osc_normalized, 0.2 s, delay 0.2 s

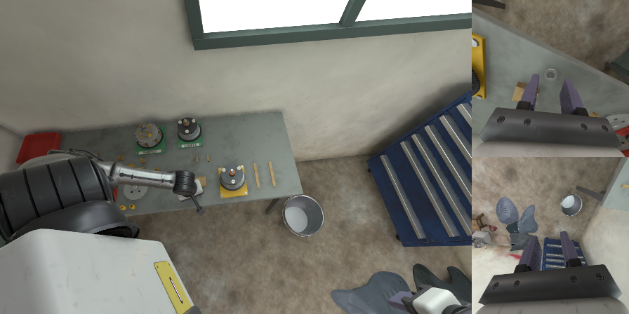R 400 -230 429, 0 0 -100, 16 99 1, 35. L 172 331 41, 1 0 -100, -97 24 -1, 39. Base. Head 54 65. Camera 195 49 899, 24 34 -91, 81 -58 0

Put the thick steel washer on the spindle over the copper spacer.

[0.000, 0.000, 0.000, 0.000, 0.000, 0.000, 0.25, 0.000, -0.008, -0.078, -0.003, 0.019, -0.014, 0.17, 0.000, 0.000, 0.000, 0.000, 0.000]
